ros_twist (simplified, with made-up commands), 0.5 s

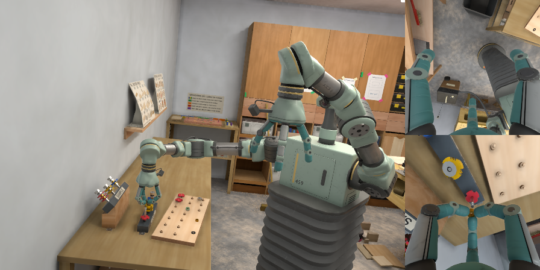R 522 -502 115, 0 0 -100, 26 97 0, 10, tips 0 -15 131, 10 6 130, -10 6 131. L 562 113 504, 0 0 -100, 0 -100 0, 142, tips 0 82 147, 71 -41 147, -71 -41 147. Base. Camera 1254 514 711, -69 -69 -22, -72 69 10

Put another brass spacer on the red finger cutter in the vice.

right_twist: {linear: {x: 0.001, y: 0.002, z: -0.025}, angular: {x: 0.00, y: 0.00, z: 0.00}}
right_gripper: {position: 0.000}
right_thumb: {thumb_x: 0.000, thumb_y: 0.000, thumb_z: 0.000}
right_index: {index_x: 0.000, index_y: 0.000, index_z: 0.000}
right_middle: {middle_x: 0.000, middle_y: 0.000, middle_z: 0.000}
left_twist: {linear: {x: 0.000, y: 0.000, z: 0.000}, angular: {x: 0.00, y: 0.00, z: 0.00}}
left_gripper: {position: 0.142}
left_thumb: {thumb_x: 0.000, thumb_y: 0.000, thumb_z: 0.000}
left_index: {index_x: 0.000, index_y: 0.000, index_z: 0.000}
left_middle: {middle_x: 0.000, middle_y: 0.000, middle_z: 0.000}
cmd_vel: {linear: {x: 0.000, y: 0.000}, angular: {z: 0.000}}
